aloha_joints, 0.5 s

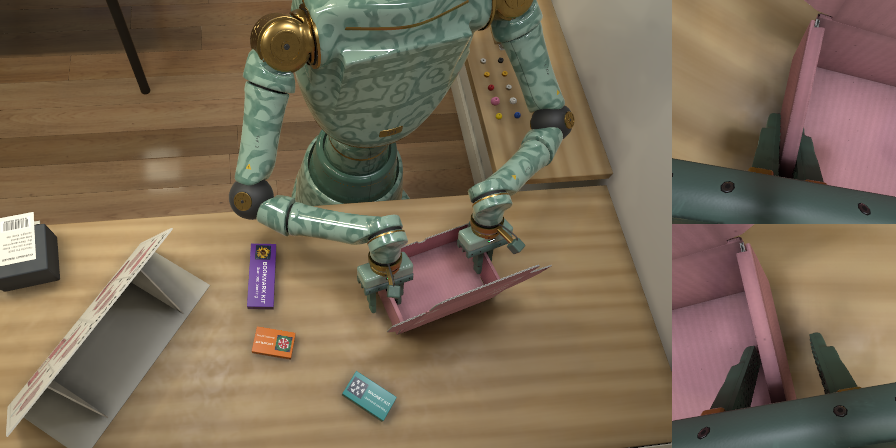R joints 47 28 -56 102 63 -107 -93, 522 -148 26, 40 -1 -92, 2 -100 3, 50. L joints 51 23 -62 101 63 -110 -80, 512 97 27, 40 2 -92, 5 -100 0, 9. Torso joints 329. Base. Camera 815 -451 1243, -38 20 -91, 33 94 7
[0.884, 0.398, -1.091, 1.760, 1.103, -1.928, -1.405, 0.08, 0.819, 0.497, -0.972, 1.784, 1.102, -1.876, -1.626, 0.46, 0.329, 0.000, 0.000, 0.000]

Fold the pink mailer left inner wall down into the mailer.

[0.870, 0.397, -1.100, 1.728, 1.071, -1.875, -1.437, 0.07, 0.820, 0.495, -0.972, 1.780, 1.101, -1.874, -1.629, 0.46, 0.329, 0.000, 0.000, 0.000]
